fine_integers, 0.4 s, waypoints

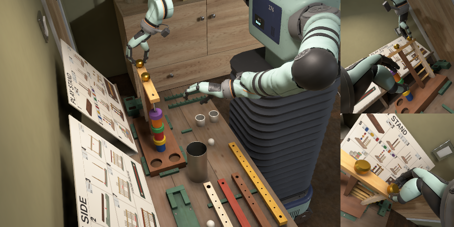R 547 -49 305, 0 0 -100, 99 -14 0, 20, tips 12 23 104, 18 57 105, 4 55 105. L 410 131 220, 43 -44 -79, -81 22 -55, 46, tips 13 -10 104, 18 -69 105, 3 -69 105. Base. Camera 691 941 882, -18 -75 -64, -95 30 -9
54707,-4947,30467,23699,20611,-78,2017,1211,2298,10402,1815,5663,10525,362,5488,10511,41045,13054,22024,-16390,23651,-9669,4619,1254,-996,10412,1762,-6866,10528,319,-6885,10506,0,0,0

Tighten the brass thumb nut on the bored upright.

54766,-4975,30563,16183,26977,-20,2611,1237,1962,10417,1825,6020,10541,362,5866,10517,41044,13040,22057,-16446,23664,-9609,4651,1263,-973,10414,1760,-6880,10529,320,-6897,10508,48,-37,-8
